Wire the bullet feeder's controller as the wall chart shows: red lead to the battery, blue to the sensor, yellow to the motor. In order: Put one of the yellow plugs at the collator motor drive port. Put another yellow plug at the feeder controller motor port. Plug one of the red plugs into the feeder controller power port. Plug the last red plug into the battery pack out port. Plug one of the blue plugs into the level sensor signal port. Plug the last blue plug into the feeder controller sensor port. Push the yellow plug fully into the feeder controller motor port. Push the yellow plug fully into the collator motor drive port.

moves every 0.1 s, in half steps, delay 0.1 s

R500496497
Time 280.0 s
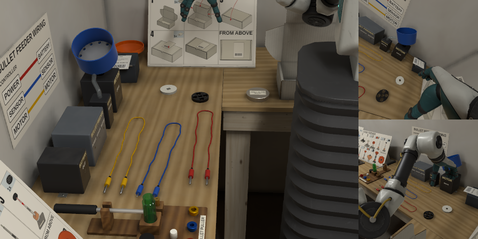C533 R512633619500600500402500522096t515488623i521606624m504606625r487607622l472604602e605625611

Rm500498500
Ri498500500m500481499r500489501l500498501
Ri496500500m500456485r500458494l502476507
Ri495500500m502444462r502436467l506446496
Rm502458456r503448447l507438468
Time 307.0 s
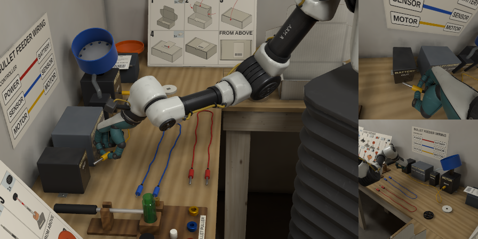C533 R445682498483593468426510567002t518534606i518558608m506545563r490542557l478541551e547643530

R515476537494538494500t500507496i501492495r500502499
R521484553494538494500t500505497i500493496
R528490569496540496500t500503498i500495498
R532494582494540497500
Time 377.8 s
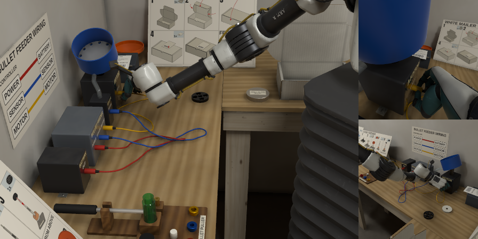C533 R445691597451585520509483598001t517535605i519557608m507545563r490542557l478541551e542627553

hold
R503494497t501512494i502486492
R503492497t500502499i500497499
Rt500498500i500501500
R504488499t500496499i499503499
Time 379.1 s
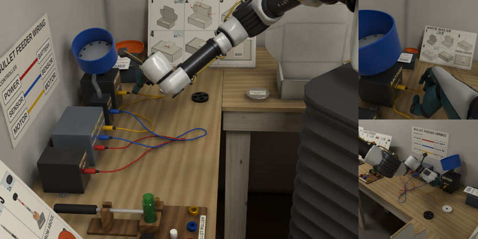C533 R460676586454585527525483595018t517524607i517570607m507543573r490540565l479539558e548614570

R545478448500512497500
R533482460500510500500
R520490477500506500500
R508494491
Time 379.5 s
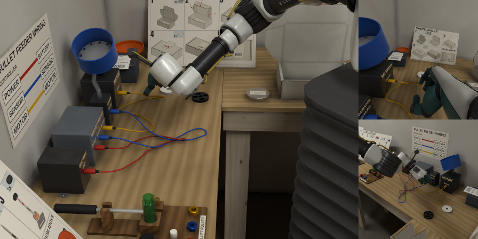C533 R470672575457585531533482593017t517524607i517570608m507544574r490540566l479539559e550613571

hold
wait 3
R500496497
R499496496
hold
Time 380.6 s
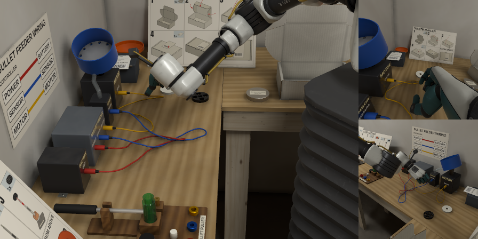C533 R471672574458585532534482592017t517524607i517570608m507544574r490540566l479539559e550613571

hold
hold
hold
hold
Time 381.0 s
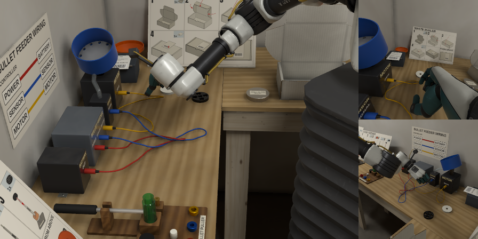C533 R471672574458585532534482592017t517524607i517570608m507544574r490540566l479539559e550613571

hold
hold
hold
hold
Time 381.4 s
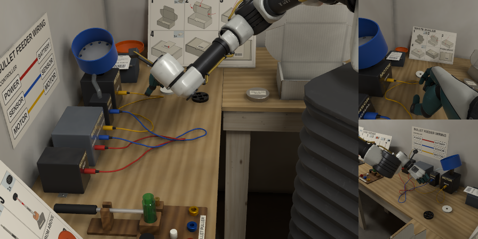C533 R471672574458585532534482592017t517524607i517570608m507544574r490540566l479539559e550613571

done
